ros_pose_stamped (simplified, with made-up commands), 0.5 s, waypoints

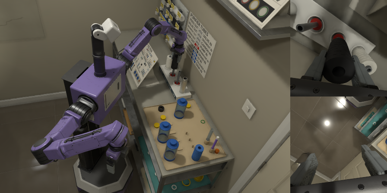R 380 -409 400, 0 0 -100, 0 100 0, 94. L 315 673 211, -1 0 -100, -90 44 0, 51. Base. Camera 649 -880 1366, -24 66 -72, 91 40 7
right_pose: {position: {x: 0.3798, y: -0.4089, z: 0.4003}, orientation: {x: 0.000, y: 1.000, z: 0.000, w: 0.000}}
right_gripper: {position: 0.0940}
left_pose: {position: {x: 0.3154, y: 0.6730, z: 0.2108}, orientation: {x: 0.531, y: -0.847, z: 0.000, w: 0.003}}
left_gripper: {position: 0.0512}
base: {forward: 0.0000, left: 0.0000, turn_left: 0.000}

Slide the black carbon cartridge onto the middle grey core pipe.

right_pose: {position: {x: 0.3797, y: -0.4091, z: 0.4002}, orientation: {x: 0.000, y: 1.000, z: 0.000, w: 0.000}}
left_pose: {position: {x: 0.3148, y: 0.6726, z: 0.1397}, orientation: {x: 0.531, y: -0.847, z: -0.001, w: 0.003}}
left_gripper: {position: 0.0412}
